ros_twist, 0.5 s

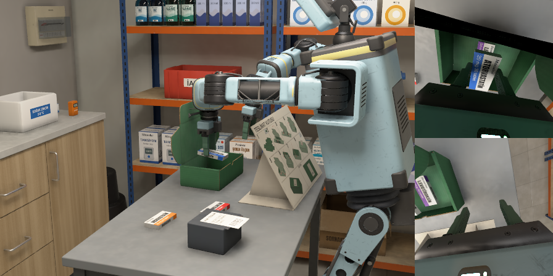R 446 -187 136, 13 1 -99, 3 -100 0, 68. L 516 29 115, -1 -1 -100, 2 -100 1, 51. Base. Camera -324 1773 641, 43 -87 -24, -90 -44 -1

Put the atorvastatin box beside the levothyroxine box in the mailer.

right_twist: {linear: {x: 0.000, y: 0.000, z: 0.000}, angular: {x: 0.00, y: 0.00, z: 0.00}}
right_gripper: {position: 0.068}
left_twist: {linear: {x: 0.001, y: -0.001, z: -0.076}, angular: {x: 0.00, y: 0.04, z: 0.00}}
left_gripper: {position: 0.050}
cmd_vel: {linear: {x: 0.000, y: 0.000}, angular: {z: 0.000}}
